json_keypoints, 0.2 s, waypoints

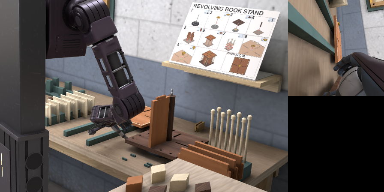R 373 14 50, 62 -28 -73, 60 77 22, 49, tips 12 8 104, 17 70 105, 3 70 105, -11 71 102, -23 73 92. Base. Camera -686 -1316 696, 63 73 -27, 77 -64 6
{"arm": {"points": [299.1, 47.1, 138.5, 352.5, -12.6, 42.7, 394.4, 40.7, 58.0], "thumb": [12.4, 8.1, 104.4], "index": [17.5, 70.3, 105.2], "middle": [3.1, 70.1, 104.9], "ring": [-10.8, 71.2, 102.5], "little": [-23.0, 72.6, 91.9]}, "base": [0.0, 0.0, 0.000]}

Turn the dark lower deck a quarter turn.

{"arm": {"points": [299.1, 41.5, 136.9, 353.0, -18.2, 41.3, 394.9, 35.2, 57.0], "thumb": [12.5, 8.0, 104.4], "index": [17.5, 70.4, 105.2], "ring": [-10.8, 71.3, 102.5], "little": [-22.9, 72.6, 91.9]}, "base": [0.1, 0.0, 0.000]}
